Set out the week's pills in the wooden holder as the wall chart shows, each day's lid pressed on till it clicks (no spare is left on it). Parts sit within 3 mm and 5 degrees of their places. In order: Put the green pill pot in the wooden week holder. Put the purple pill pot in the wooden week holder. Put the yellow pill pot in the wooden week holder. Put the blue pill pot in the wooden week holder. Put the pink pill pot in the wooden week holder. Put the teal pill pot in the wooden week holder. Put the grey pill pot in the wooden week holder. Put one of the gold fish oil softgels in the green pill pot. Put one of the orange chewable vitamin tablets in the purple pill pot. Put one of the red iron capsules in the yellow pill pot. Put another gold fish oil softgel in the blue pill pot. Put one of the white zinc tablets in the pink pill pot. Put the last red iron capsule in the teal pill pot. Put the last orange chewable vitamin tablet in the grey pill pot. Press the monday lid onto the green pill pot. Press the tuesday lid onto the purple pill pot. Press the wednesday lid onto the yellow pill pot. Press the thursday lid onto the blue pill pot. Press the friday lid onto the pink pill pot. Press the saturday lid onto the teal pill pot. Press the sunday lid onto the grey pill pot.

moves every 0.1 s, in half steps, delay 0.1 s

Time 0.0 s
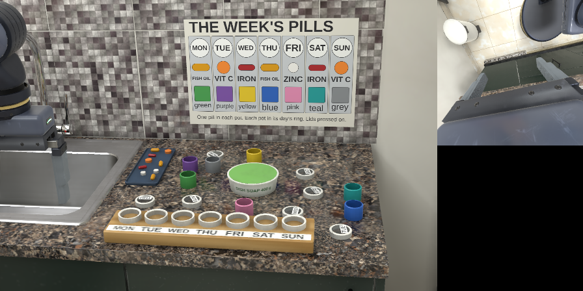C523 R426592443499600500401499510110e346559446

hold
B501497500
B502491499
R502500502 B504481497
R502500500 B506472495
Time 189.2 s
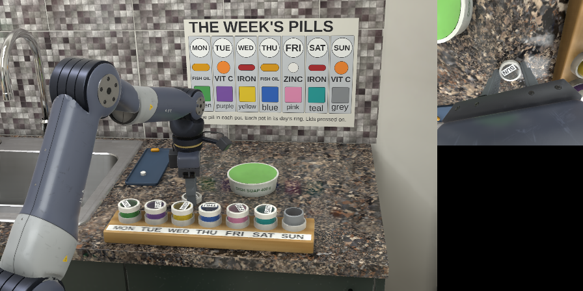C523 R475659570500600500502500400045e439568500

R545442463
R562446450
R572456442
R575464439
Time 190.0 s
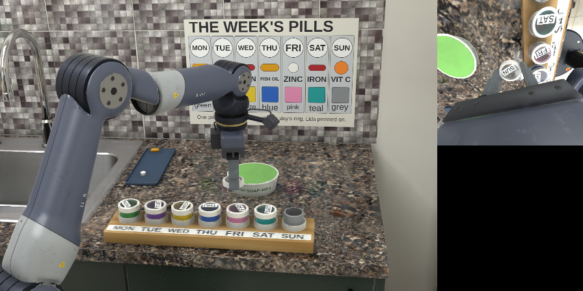C523 R501641550500600500501500400045e446565489

R580492436
R577498437
R569504446
R555508457
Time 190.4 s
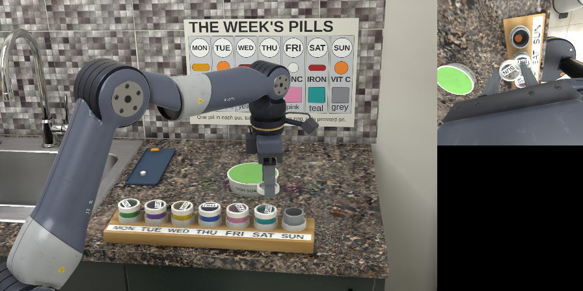C523 R519640536499600500501500400045e454567485

R537510469
R525510479
R510506490
hold
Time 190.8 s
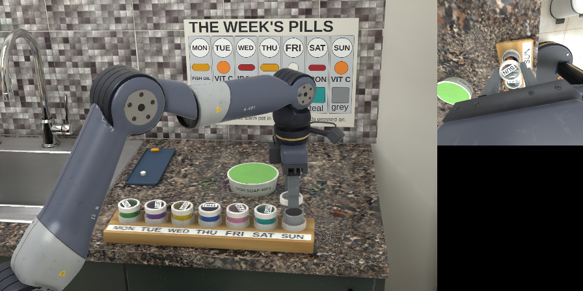C523 R528642529499600500501500400045e459569483

R498500500
hold
R498502500500500500490
R500516498
R502530498
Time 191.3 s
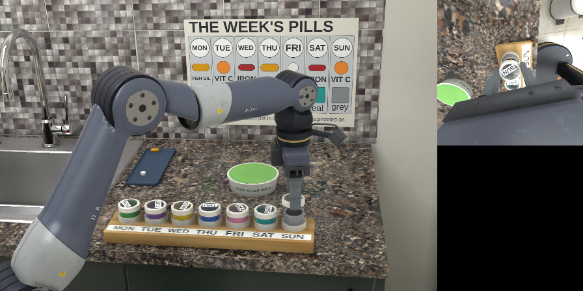C523 R529643529500600500501500400045e460569483

R500530498
R498520498
R498512500
R500510500
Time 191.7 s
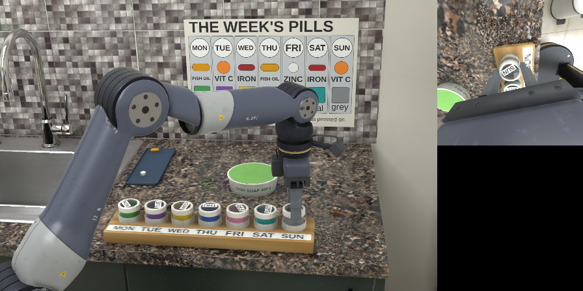C523 R529648528500600500501500400045e461570484

R500510500
R500516500
R500520500
R500524500
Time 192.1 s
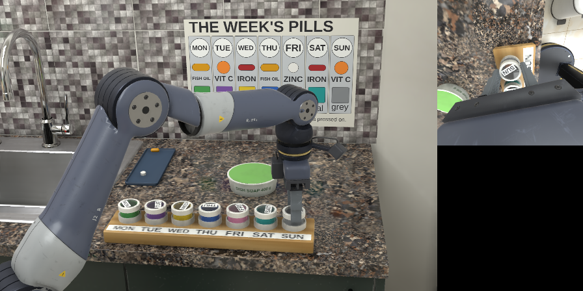C523 R529649528500600500501500400045e461571484

hold
R498522500
hold
hold
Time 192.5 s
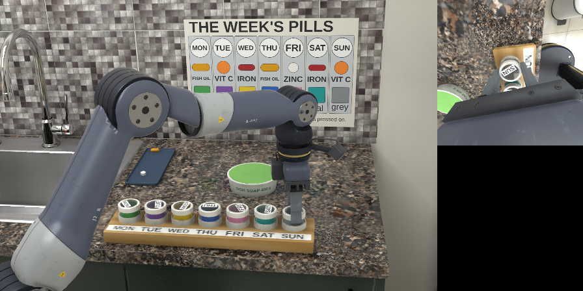C523 R529650528500600500502500400045e461571484

R498510500498500502535
R498502498
R498500498
R498498498
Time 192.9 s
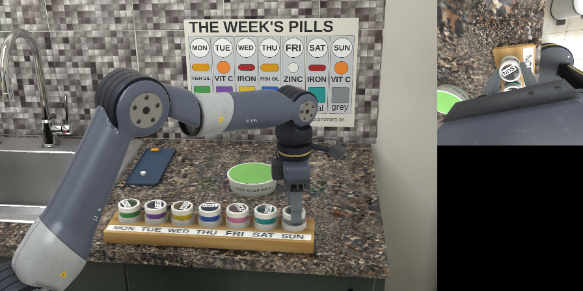C523 R529650528500600499502499400045e461571484

R498486500
R498470500
R497452497
R493440494
